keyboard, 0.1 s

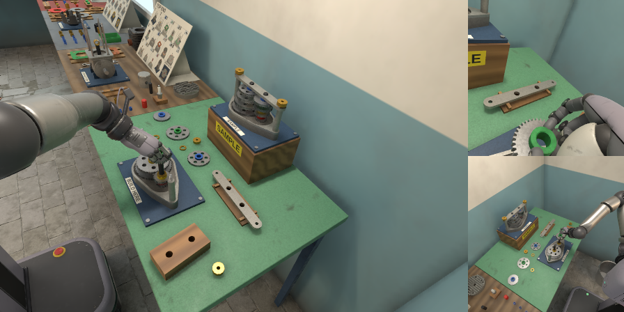R -150 487 528, 22 89 40, 85 2 -52, 12, tips 15 23 91, 16 58 92, 5 38 53, -9 36 47. Base. Camera 636, 7 67 74, 99 -10 0

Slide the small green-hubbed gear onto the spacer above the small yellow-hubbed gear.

> a1 f4 x12
